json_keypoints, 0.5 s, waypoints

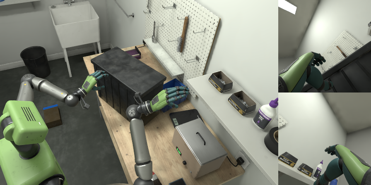R 678 -230 1431, 83 -52 -21, 18 -11 98, 96, tips 15 -13 123, 21 106 124, 4 106 125, -12 107 121, -28 104 102. L 556 245 1259, 92 10 -39, -39 -4 -92, 70, tips 15 -4 124, 21 -89 125, 4 -89 125, -13 -90 122, -27 -92 108. Camera 110 -617 2126, 45 54 -71, 78 -63 2
{"right": {"points": [578.6, -167.9, 1455.6, 667.6, -224.0, 1373.8, 688.1, -236.9, 1487.2], "thumb": [15.4, -12.6, 122.9], "index": [21.3, 105.9, 124.0], "middle": [3.8, 106.4, 124.9], "ring": [-12.5, 107.2, 121.4], "little": [-27.8, 104.1, 102.4]}, "left": {"points": [446.0, 233.1, 1305.8, 538.5, 243.3, 1217.7, 573.3, 246.7, 1300.7], "thumb": [15.0, -4.3, 124.4], "index": [21.2, -89.3, 125.2], "middle": [3.8, -89.4, 125.1], "ring": [-12.7, -89.5, 121.7], "little": [-27.1, -91.6, 108.3]}}

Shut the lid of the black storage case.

{"done": true}
